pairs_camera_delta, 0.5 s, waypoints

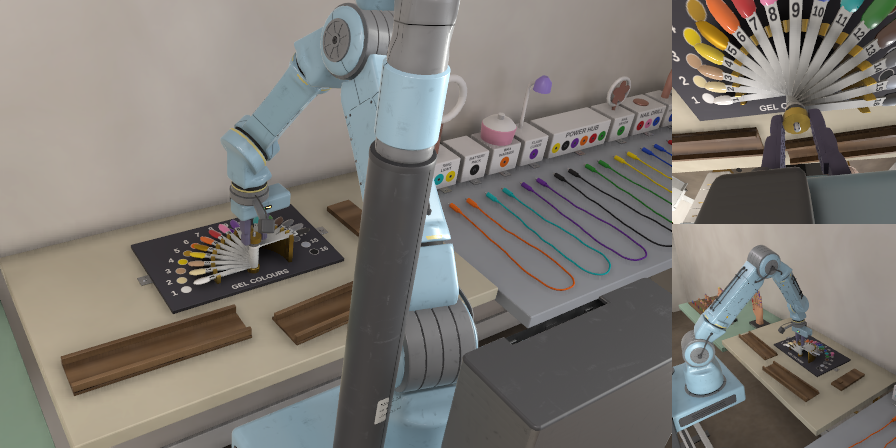R -162 24 1356, -8 82 56, 80 -28 53, 25. Base. Camera 1679, 8 -83 -56

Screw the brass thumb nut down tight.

position x=-2 y=-8 z=+11 rotation rx=-5.6 ry=+52.3 rz=+36.0 grip=-25 | base forward=+0 left=+0 turn_left=+0.0
